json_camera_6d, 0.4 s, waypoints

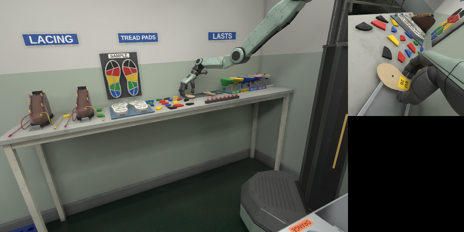R 109 -172 1383, 2 93 36, -92 16 -36, 48, tips 20 23 149, 31 89 150, 8 90 150, -13 48 79. Base. Camera 1111, -7 -95 -31
{"arm": {"position": [0.109, -0.172, 1.383], "rotation": [0.395, 0.323, -0.860, -0.919, 0.156, -0.363], "gripper": 0.048, "thumb": [0.020, 0.023, 0.149], "index": [0.031, 0.089, 0.150], "middle": [0.008, 0.090, 0.150], "ring": [-0.013, 0.048, 0.079]}, "base": [0.000, 0.000, 0.000]}

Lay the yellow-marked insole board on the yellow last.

{"arm": {"position": [0.109, -0.172, 1.383], "rotation": [0.395, 0.324, -0.860, -0.919, 0.157, -0.363], "gripper": 0.031, "thumb": [0.019, 0.028, 0.148], "index": [0.031, 0.086, 0.150], "middle": [0.008, 0.087, 0.150], "ring": [-0.013, 0.048, 0.077]}, "base": [0.000, 0.000, 0.000]}
